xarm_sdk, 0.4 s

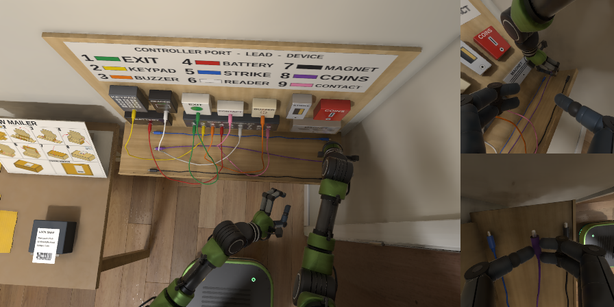R 652 -352 48, 1 -12 -99, -100 2 -1, 6, tips 0 -12 129, 12 11 131, -12 10 130. L 499 -188 173, 75 -63 -20, -56 -45 -69, 48, tips 0 33 130, 12 -32 131, -12 -32 130. Base. Camera 394 -37 1268, 22 3 -98, 5 -100 -2
right.set_servo_cartesian([652.3, -352.0, 47.5, -179.4, -6.8, -91.3])
right.set_gripper_position(40)
right.move_thumb(0.0, -12.4, 129.2)
right.move_index(11.5, 11.2, 130.9)
right.move_middle(-11.5, 10.1, 130.4)
left.set_servo_cartesian([498.8, -188.3, 173.4, -106.2, -43.8, -118.6])
left.set_gripper_position(323)
left.move_thumb(0.0, 33.0, 129.8)
left.move_index(11.5, -31.8, 130.6)
left.move_middle(-11.5, -32.1, 130.5)
base.move(0.0, 0.0, 0.0)

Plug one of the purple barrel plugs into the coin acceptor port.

right.set_servo_cartesian([625.7, -356.7, 100.2, -179.8, -18.5, -85.3])
right.set_gripper_position(0)
right.move_thumb(0.0, -10.2, 128.2)
right.move_index(11.5, 9.3, 130.0)
right.move_middle(-11.5, 8.8, 129.9)
left.set_servo_cartesian([498.8, -188.1, 173.3, -106.3, -43.7, -118.6])
left.set_gripper_position(324)
left.move_thumb(0.0, 33.2, 129.8)
left.move_index(11.5, -31.9, 130.6)
left.move_middle(-11.5, -32.1, 131.2)
base.move(0.1, 0.0, 0.0)
